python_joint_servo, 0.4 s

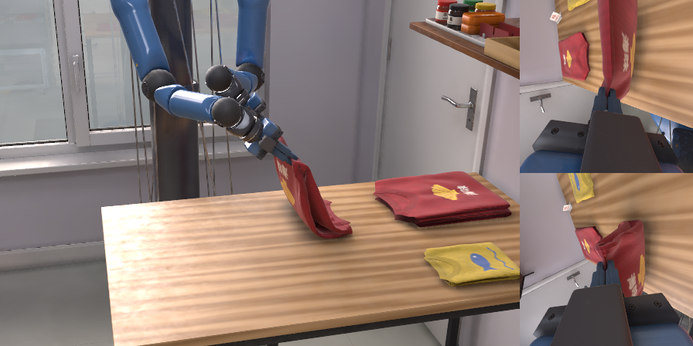R joints -13 25 72 46 -75 23, 614 70 238, 17 76 -63, -15 -61 -78, 6. L joints -41 3 108 -46 -112 -2, 433 103 240, 35 58 -74, -30 -67 -67, 6. Torso joints 841. Base. Camera 2166 -787 944, -83 41 -39, 44 90 1
right.servo_j([-0.230, 0.444, 1.260, 0.809, -1.314, 0.405])
right.gripper.move(0.006)
left.servo_j([-0.723, 0.056, 1.882, -0.804, -1.961, -0.040])
left.gripper.move(0.006)
torso.move(0.841)
base.move(0.000, 0.000, 0.000)

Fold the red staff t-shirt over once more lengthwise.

right.servo_j([-0.229, 0.438, 1.324, 0.884, -1.308, 0.432])
right.gripper.move(0.004)
left.servo_j([-0.738, 0.044, 1.963, -0.916, -1.970, -0.161])
left.gripper.move(0.004)
